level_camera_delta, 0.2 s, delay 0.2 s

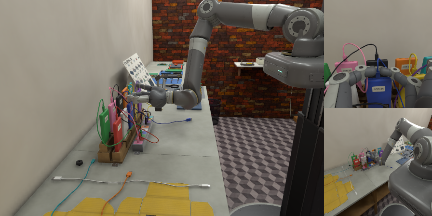R -156 347 1106, -99 1 15, 15 10 98, 7, tips 0 -16 157, 30 125 156, 0 14 159, -30 124 157. Base. Camera 1338, 0 34 94, 100 1 0

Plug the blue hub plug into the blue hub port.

R500499500500500500506t500498501i500499501m500503501r500500500
